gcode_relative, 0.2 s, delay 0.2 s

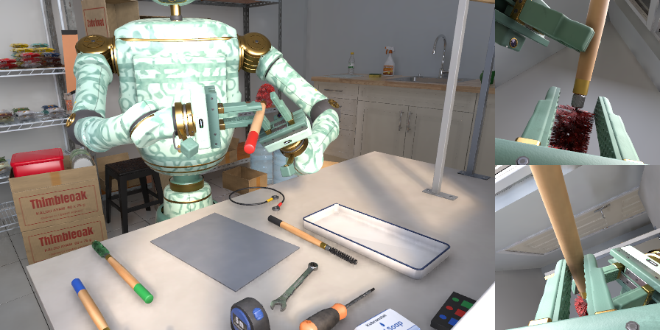R 606 105 339, 10 99 6, -20 7 -98, 15. L 553 139 349, 34 -58 74, 44 79 43, 36. Base. Camera 1294 -78 462, -93 22 -31, 24 97 -2

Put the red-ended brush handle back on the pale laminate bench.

T1 G91 G1 X0.0 Y0.0 Z0.0 A0.0 B0.0 C0.0 S0.0
T2 G91 G1 X0.6 Y0.3 Z0.9 A11.8 B-4.5 C-3.5 S35.0
